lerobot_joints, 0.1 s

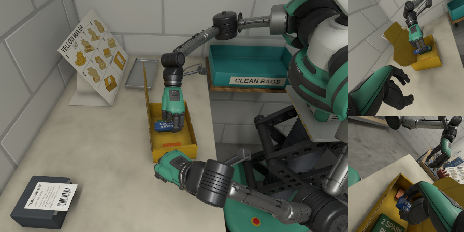R joints 82 23 -82 82 99 -60 -50, 504 54 81, 8 1 -100, -17 99 -1, 27, tips 15 26 124, 23 69 125, 6 68 125, -10 43 56, -22 42 51. L joints 26 31 14 104 68 -98 -42, 494 307 141, 8 -12 -99, -61 78 -14, 32, tips 15 -23 125, 24 -70 126, 6 -70 125, -10 -40 66, -21 -39 60. Torso joints 228. Base. Camera 493 626 670, 2 -72 -69, -100 -4 2
{"right_j1.pos": 81.6, "right_j2.pos": 23.3, "right_j3.pos": -81.8, "right_j4.pos": 81.8, "right_j5.pos": 98.8, "right_j6.pos": -60.2, "right_j7.pos": -50.4, "right_grip.pos": 28, "right_thumb_x.pos": 14.5, "right_thumb_y.pos": 26.5, "right_thumb_z.pos": 124.0, "right_index_x.pos": 23.2, "right_index_y.pos": 68.7, "right_index_z.pos": 125.3, "right_middle_x.pos": 6.2, "right_middle_y.pos": 68.0, "right_middle_z.pos": 124.8, "right_ring_x.pos": -10.0, "right_ring_y.pos": 43.2, "right_ring_z.pos": 55.8, "right_little_x.pos": -22.1, "right_little_y.pos": 41.6, "right_little_z.pos": 50.6, "left_j1.pos": 26.1, "left_j2.pos": 31.2, "left_j3.pos": 14.5, "left_j4.pos": 104.3, "left_j5.pos": 68.0, "left_j6.pos": -97.9, "left_j7.pos": -42.2, "left_grip.pos": 33, "left_thumb_x.pos": 14.9, "left_thumb_y.pos": -22.8, "left_thumb_z.pos": 124.6, "left_index_x.pos": 23.8, "left_index_y.pos": -69.7, "left_index_z.pos": 125.7, "left_middle_x.pos": 6.2, "left_middle_y.pos": -70.0, "left_middle_z.pos": 125.3, "left_ring_x.pos": -9.6, "left_ring_y.pos": -40.4, "left_ring_z.pos": 65.9, "left_little_x.pos": -21.4, "left_little_y.pos": -39.4, "left_little_z.pos": 59.7, "t1.pos": 228.4, "forward.pos": 0.0, "left.pos": 0.0, "turn_left.pos": 0.0}

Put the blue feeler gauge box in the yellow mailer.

{"right_j1.pos": 79.4, "right_j2.pos": 22.7, "right_j3.pos": -82.8, "right_j4.pos": 80.6, "right_j5.pos": 97.7, "right_j6.pos": -58.2, "right_j7.pos": -51.8, "right_grip.pos": 13, "right_thumb_x.pos": 15.5, "right_thumb_y.pos": 41.5, "right_thumb_z.pos": 120.0, "right_index_x.pos": 22.3, "right_index_y.pos": 60.3, "right_index_z.pos": 123.4, "right_middle_x.pos": 6.4, "right_middle_y.pos": 60.1, "right_middle_z.pos": 122.4, "right_ring_x.pos": -10.2, "right_ring_y.pos": 43.3, "right_ring_z.pos": 55.7, "right_little_x.pos": -21.6, "right_little_y.pos": 41.5, "right_little_z.pos": 51.0, "left_j1.pos": 26.1, "left_j2.pos": 31.2, "left_j3.pos": 14.5, "left_j4.pos": 104.3, "left_j5.pos": 68.0, "left_j6.pos": -98.0, "left_j7.pos": -42.1, "left_grip.pos": 33, "left_thumb_x.pos": 15.0, "left_thumb_y.pos": -22.7, "left_thumb_z.pos": 124.6, "left_index_x.pos": 23.4, "left_index_y.pos": -70.4, "left_index_z.pos": 125.6, "left_middle_x.pos": 6.2, "left_middle_y.pos": -70.1, "left_middle_z.pos": 125.2, "left_ring_x.pos": -9.7, "left_ring_y.pos": -40.5, "left_ring_z.pos": 65.5, "left_little_x.pos": -21.3, "left_little_y.pos": -39.4, "left_little_z.pos": 59.0, "t1.pos": 228.3, "forward.pos": 0.0, "left.pos": -0.1, "turn_left.pos": 0.0}
